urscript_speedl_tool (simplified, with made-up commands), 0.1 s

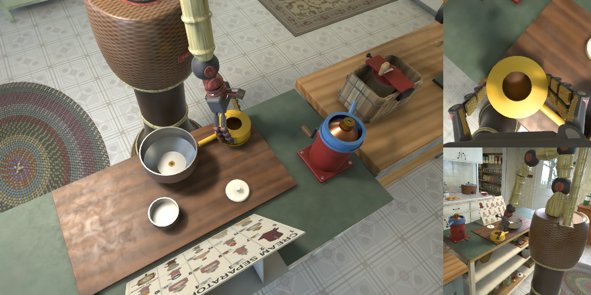R 68 865 629, 35 93 -11, -31 1 -95, 122. Base. Camera 907, 2 85 53, 100 -3 0

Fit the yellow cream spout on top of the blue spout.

speedl(in_tool([0.066, 0.004, -0.123, 0.00, 0.00, 0.00]), a=5)
rq_move(37)
set_base([0.000, 0.000, 0.00])
